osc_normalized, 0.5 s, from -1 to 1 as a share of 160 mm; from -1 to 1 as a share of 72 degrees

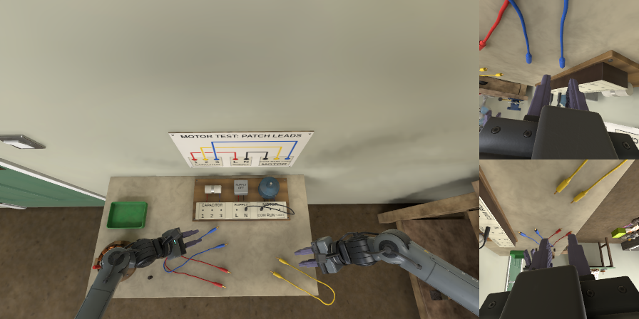R 178 -210 982, -13 61 -78, -94 -31 -9, 26. L 249 170 894, 26 -66 -71, 93 37 0, 26. Base. Head 0 69. Camera 216 0 1806, 36 0 -93, 0 -100 0

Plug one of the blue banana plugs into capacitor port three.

[-0.072, -0.119, 0.034, 0.070, 0.086, -0.066, 0.44, 0.019, -0.010, -0.022, 0.000, 0.001, 0.019, 0.46, 0.000, 0.000, 0.000, 0.000, 0.000]
